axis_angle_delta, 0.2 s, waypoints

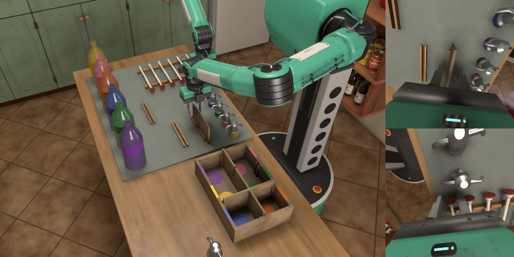R 392 -223 36, 0 -1 -100, 100 -3 0, 37. L 540 20 81, 0 0 -100, -100 3 0, 34. Base. Camera 979 984 1055, -28 -64 -71, -91 42 -2

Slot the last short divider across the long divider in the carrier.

right position: 0.0 0.0 -0.5; rotation: 0.50 -0.74 0.45 0.1
left position: 0.0 0.0 -0.5; rotation: -0.45 -0.86 -0.23 0.1
base: 0.0 0.0 0.0
